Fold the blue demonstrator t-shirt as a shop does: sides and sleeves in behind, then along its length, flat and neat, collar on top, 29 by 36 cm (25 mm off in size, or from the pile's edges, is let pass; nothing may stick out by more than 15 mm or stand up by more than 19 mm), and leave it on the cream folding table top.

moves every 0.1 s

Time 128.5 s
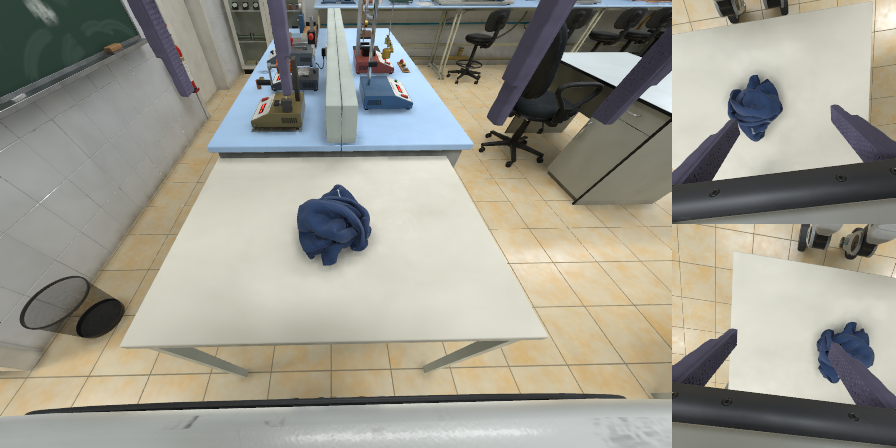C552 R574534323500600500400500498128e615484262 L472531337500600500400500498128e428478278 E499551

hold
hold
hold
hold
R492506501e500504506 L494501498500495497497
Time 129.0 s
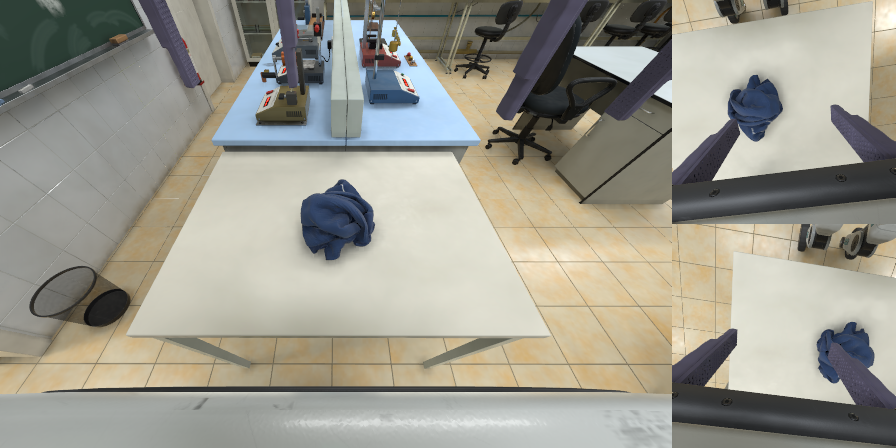C552 R575534322500600500400500499128e616484261 L473531338501600500400501499128e429478279 E500552

R484512501500500500495e499507511 L487502495501490493494
R480514501 L484502495501487492500
R479514501500500500492 L484501495500487492494
R481515502 L486501495500488492500
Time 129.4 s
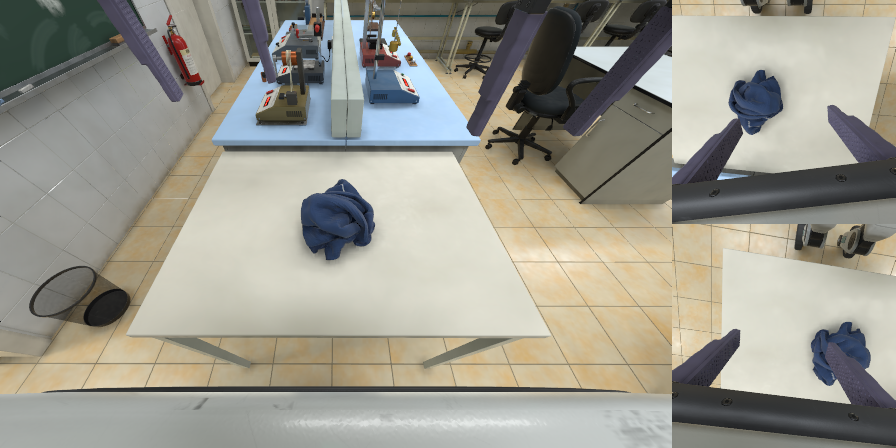C552 R568539323500600500400500500120e614485265 L467532336511599502402511482120e418478274 E500552

R482515502 L486501495501488492497
R481514502 L486502496501488492500
R481514501500500500495 L486501496500488492497e472511490
R482514502 L486501496500488493500e473512490
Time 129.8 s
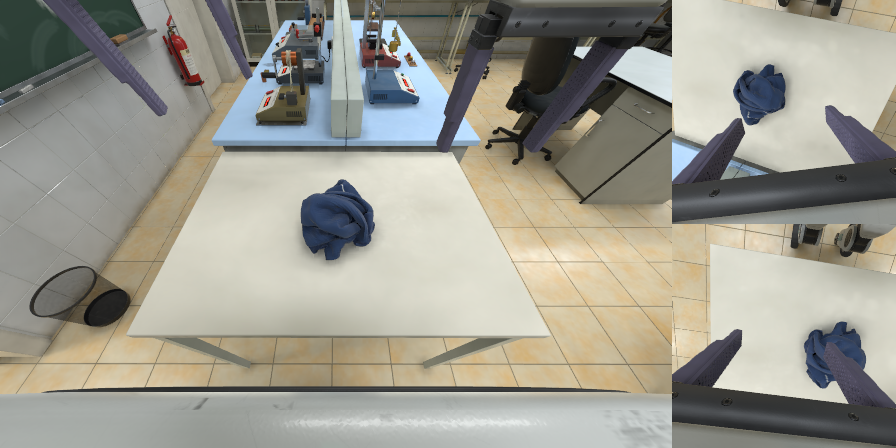C552 R558547323501600500400501500115e611485269 L460533334524597507411524462114e405482268 E500552

R482515502 L486502496500488493497
R482515501 L487501496501488492500e475513486
R483515501501500501495 L487500496501488492497e475517487
R483515502 L487500496501488492500e477516487
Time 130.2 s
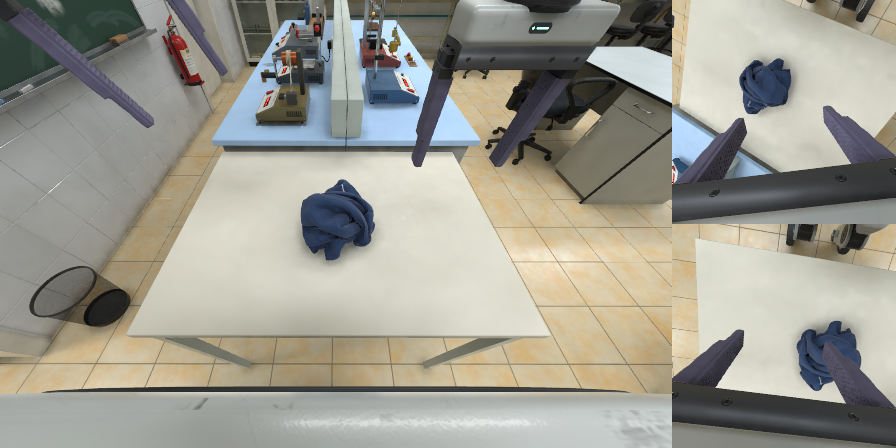C552 R551553324500600500400500500110e607485273 L454533332533593514423535447108e394488262 E500552

R483515502 L488501496500488493500
R482515502 L488500497500488493500e481516486
R482515502500500500495e487499509 L488500497500488492495e480520487
R483515501e487499509 L489500497500488492500e481519486
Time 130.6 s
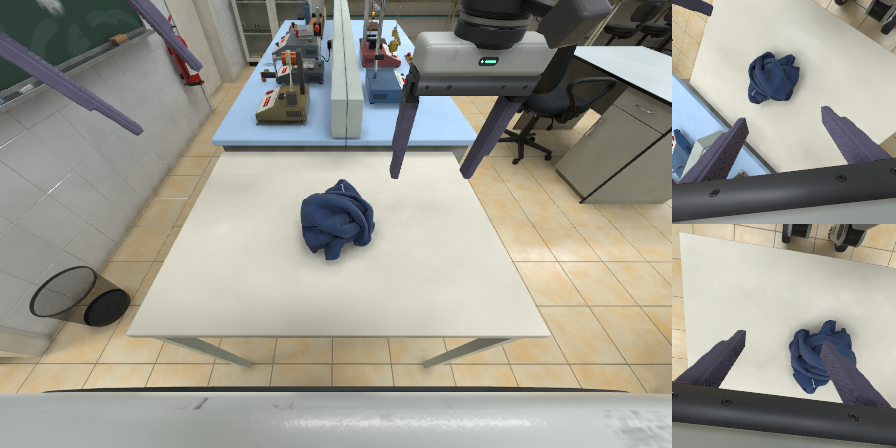C552 R543560325500600500400500500105e602486278 L449533330541589521439544434103e385495256 E500552

R483515501500500500497e488501509 L490500497500488492500
R484515502e488502510 L493499496499490491500
R484516502500500501497e488503510 L495499496497492490496
R484517502 L496499497496492489500
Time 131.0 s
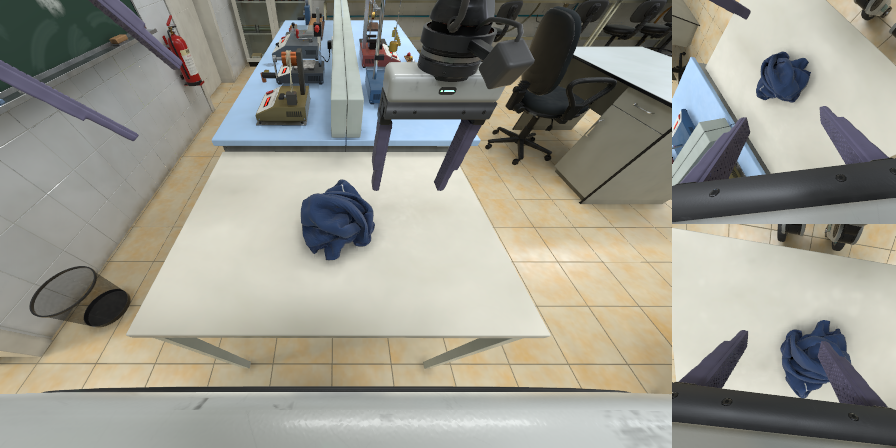C552 R535567325500600500400500499099e596486282 L446533329550583526456549425099e379502250 E500552

R486517501500500500497 L497499497496493488500
R487517501 L497498496496493488500
R487517502500500500496 L497498496496493488496e490521493
R487518502 L497498497496493488500
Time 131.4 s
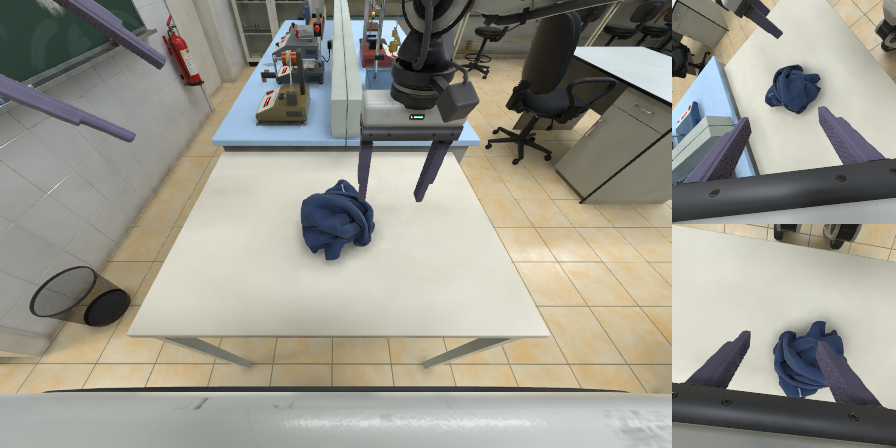C552 R530575326500600500400500500092e591489286 L445532327561574527474551418095e374510247 E500552

R486518502500500501497 L496499497496493488500
R487519501 L497498497496493488500
R487518501501500500496 L497498497496492489496
R487518502 L497498497496492489500
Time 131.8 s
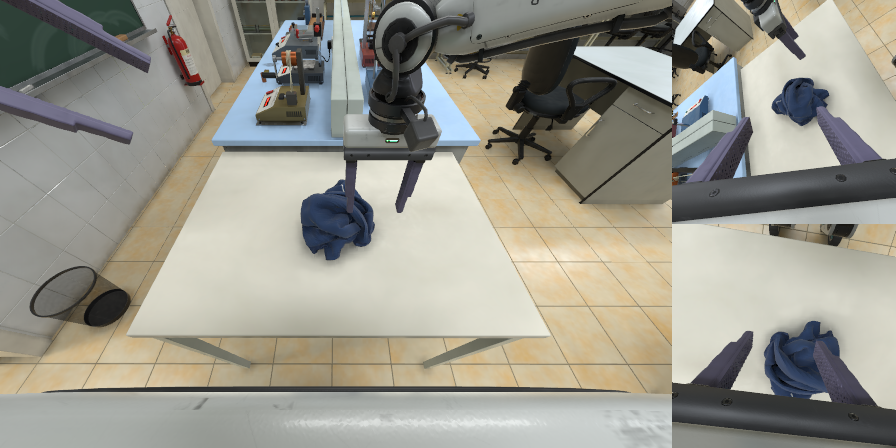C552 R524583327500600500400500500085e586492291 L443531326570564531493549413091e371518242 E500552

R487518502500500500497e486505507 L496497497496493488500
R488519502 L497498497496493488500
R488519501500500500496 L497498498496493488496
R487519501 L497498498496493488500
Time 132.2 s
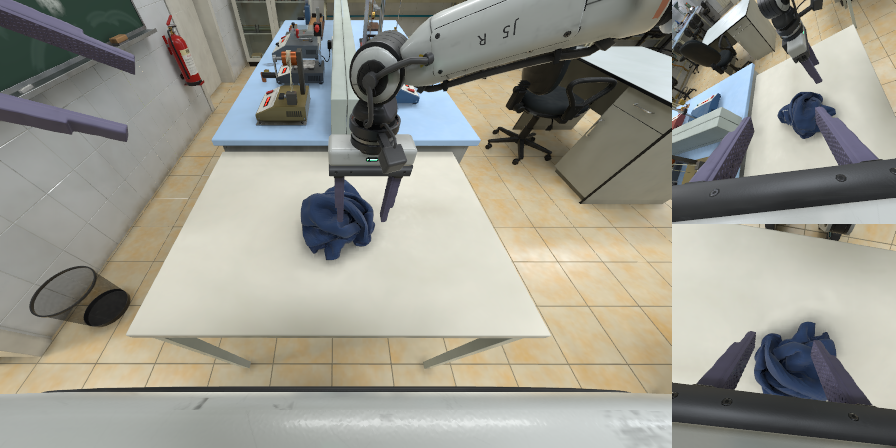C552 R518591327500600500400500500078e580495294 L442530325577553536512543411087e369525236 E500552

R487518502500500500497 L497498497496493488500
R488518502 L496498498496492488500
R488519501500500500497 L496498498496493489496
R488519502 L497497498496493489500
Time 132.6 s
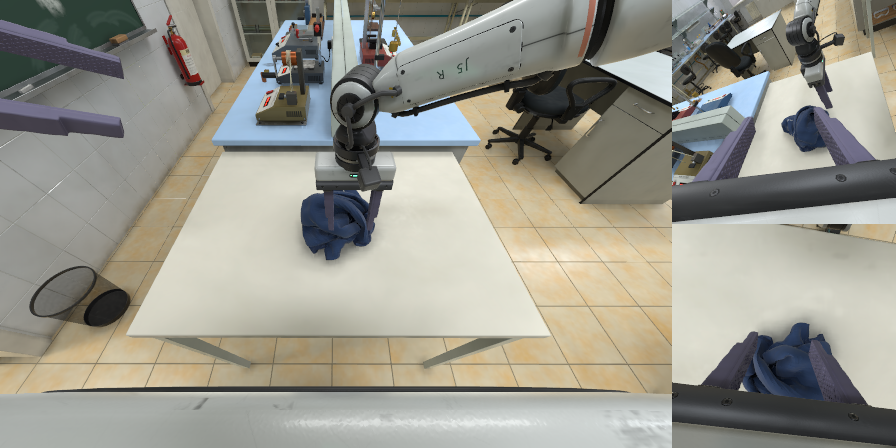C552 R513600328501600499400501500072e574500298 L440529324581541542529534411083e368533231 E500552

R488519502501500501496 L497497498496493488500
R489519501 L497498498496493488500
R489519501500500500497e485509505 L497498498496493488496
R488520501 L497498498496492488500e503520488
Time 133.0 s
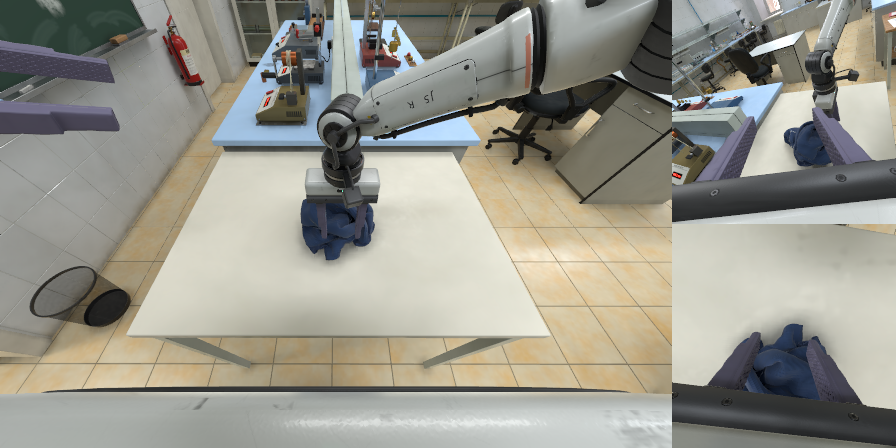C552 R507608328500600500400500500065e568505300 L439528323582528549544522413079e368540224 E500552

R488520502500500500496 L497498498496492488500
R489520502 L497497498496493488500
R490518501 L497498499496494490500
R493511501 L498499500498496494500
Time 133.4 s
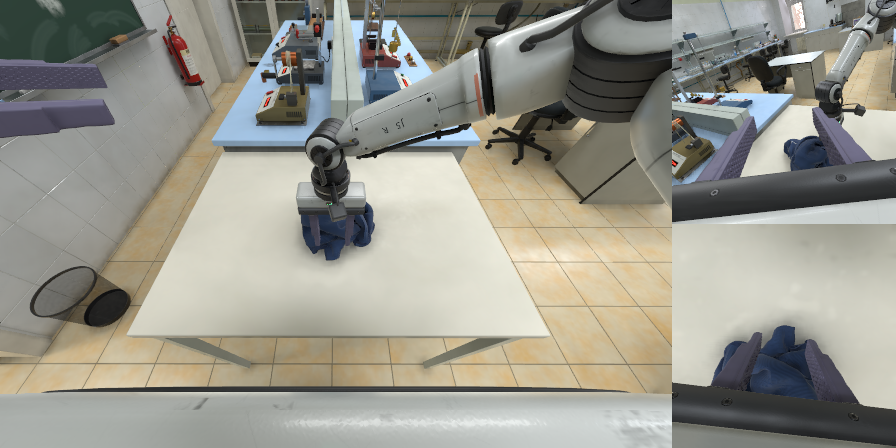C552 R503617329500600499400500500061e562511302 L438527322581518556555509417079e370548219 E500552

L500500500499498498497
L501500500500500500497
L500500500500500500497
L500500500500500500500
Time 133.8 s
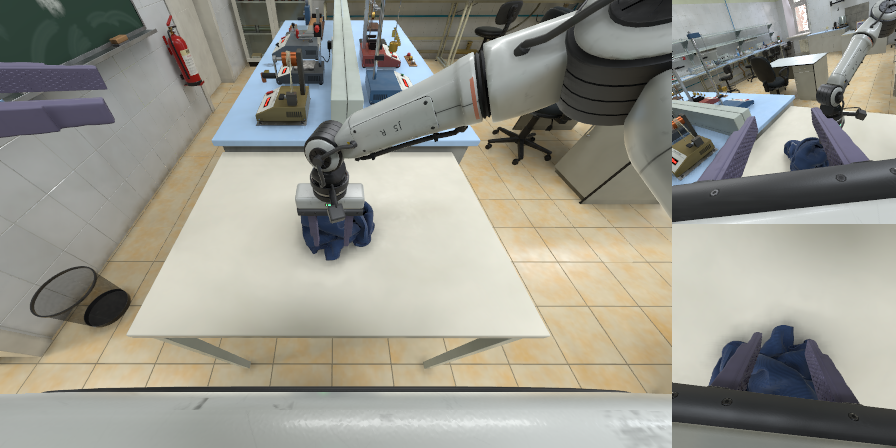C552 R503617329500600500400500500061e561511303 L438528322580517557556508418076e370549218 E500552

hold
hold
R500512501
R500525502
R500529501
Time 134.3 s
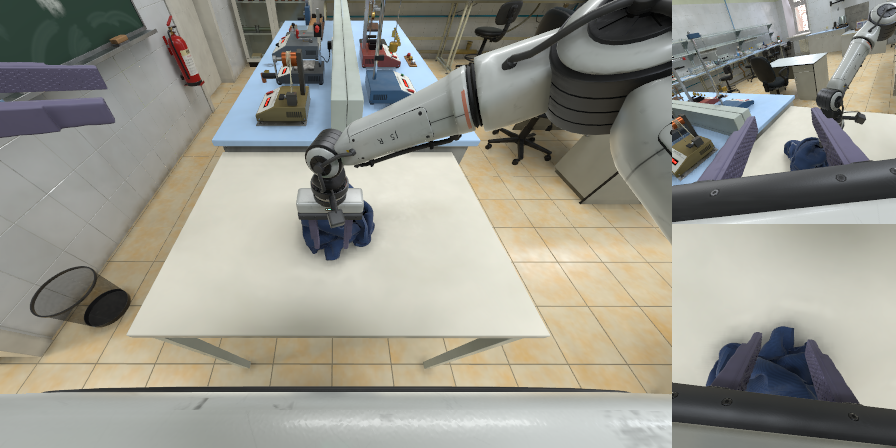C552 R503622329500600499400500500061e560515304 L438527322580518557556509418076e370549218 E500552

R500527502e501522504
R500524502e501523504
R500521502
R500516501
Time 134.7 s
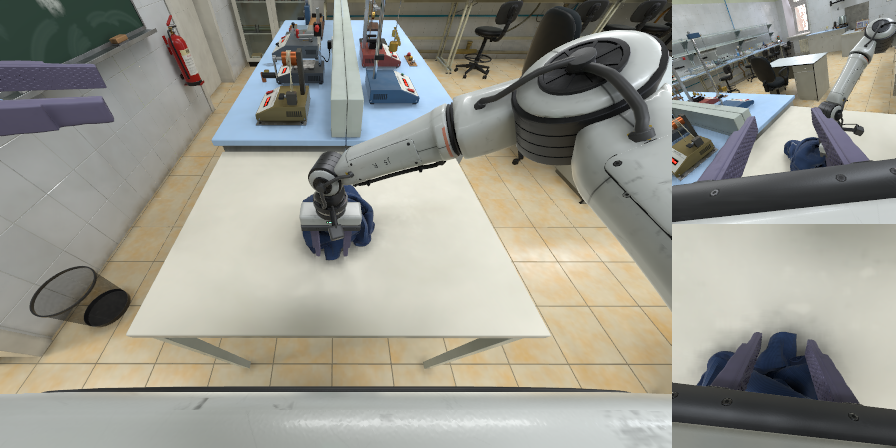C552 R503633330500600499400500500061e560524305 L438527322580518557556509418076e370549218 E500552

R500512500e502511501
R500509500e504511501
R500507500e503510501 L500500500
hold
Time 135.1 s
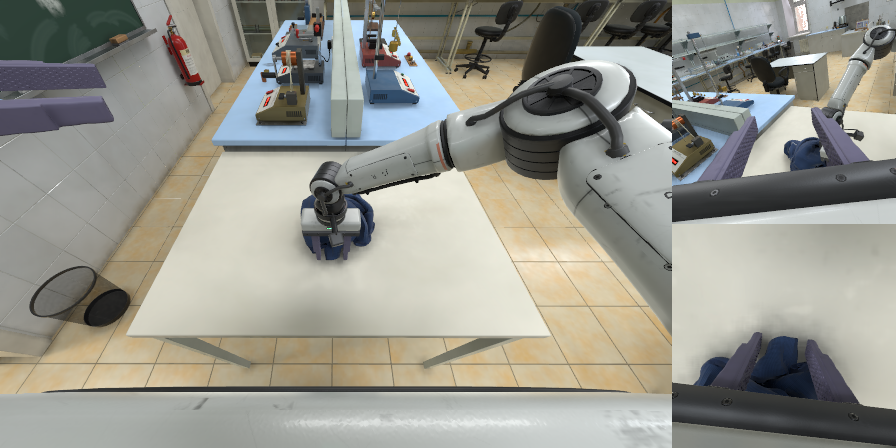C552 R503637330500600500400500500061e560529306 L438527322580518557556509418076e370549218 E500552

hold
hold
hold
R500503500
R500505500
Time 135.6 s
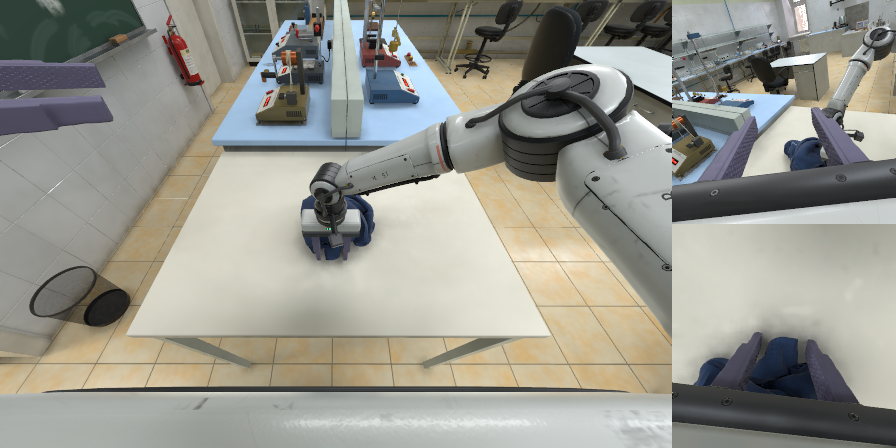C552 R503638330500600500400500500061e560529306 L438527322580518557556509418076e370549218 E500552

hold
hold
hold
R500502500500500500492
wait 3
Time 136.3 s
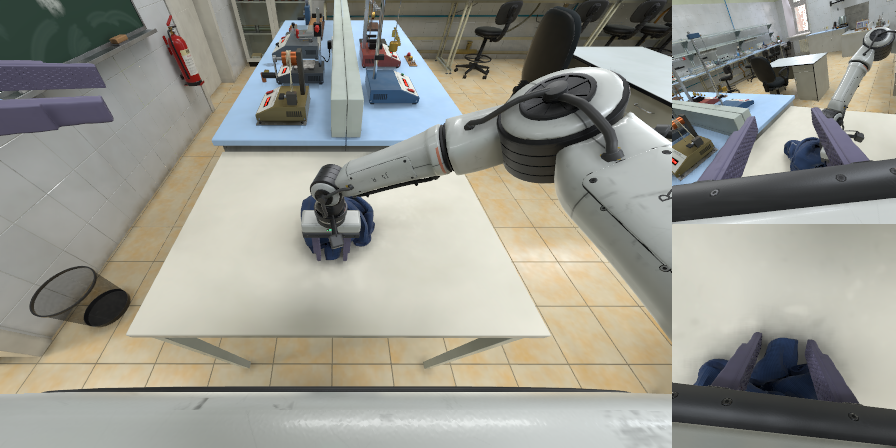C552 R503638330500600500400500500061e560529306 L438527322580518557556509418076e370549218 E500552

hold
hold
R501502500500500500490
hold
